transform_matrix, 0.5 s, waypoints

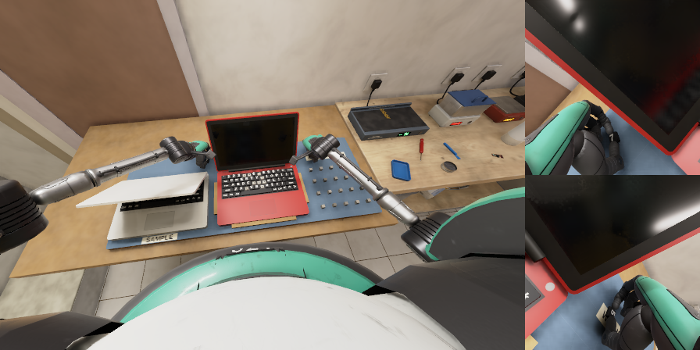R 519 -269 863, 6 -33 -94, 98 18 0, 5, tips 17 32 106, 18 60 108, 6 43 71, -10 40 63, -21 39 57. L 538 173 861, 0 1 -100, -97 25 0, 6, tips 18 -32 106, 18 -60 108, 7 -45 64, -10 -43 57, -22 -41 52. Base. Head -7 58. Camera 71 -8 1464, 53 -6 -85, -11 -99 0
right matrix: -0.167 0.984 0.064 0.519 0.928 0.178 -0.327 -0.269 -0.333 0.005 -0.943 0.863; gripper: 0.005; thumb: 0.017 0.032 0.106; index: 0.018 0.060 0.108; middle: 0.006 0.043 0.071; ring: -0.010 0.040 0.063; little: -0.021 0.039 0.057
left matrix: -0.246 -0.969 0.002 0.538 -0.969 0.246 0.006 0.173 -0.006 0.000 -1.000 0.861; gripper: 0.006; thumb: 0.018 -0.032 0.106; index: 0.018 -0.060 0.108; middle: 0.007 -0.045 0.064; ring: -0.010 -0.043 0.057; little: -0.022 -0.041 0.052
base: 0.000 0.000 0.000
head: -0.114 1.004

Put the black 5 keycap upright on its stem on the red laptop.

right matrix: -0.167 0.984 0.063 0.519 0.928 0.178 -0.327 -0.268 -0.333 0.004 -0.943 0.862; gripper: 0.000; thumb: 0.018 0.035 0.105; index: 0.018 0.057 0.106; middle: 0.006 0.043 0.068; ring: -0.010 0.040 0.060; little: -0.021 0.039 0.056
left matrix: -0.259 -0.966 0.001 0.539 -0.966 0.259 0.006 0.173 -0.007 0.001 -1.000 0.871; gripper: 0.015; thumb: 0.018 -0.027 0.106; index: 0.018 -0.070 0.108; middle: 0.007 -0.044 0.072; ring: -0.010 -0.042 0.062; little: -0.022 -0.040 0.055
head: -0.113 1.003
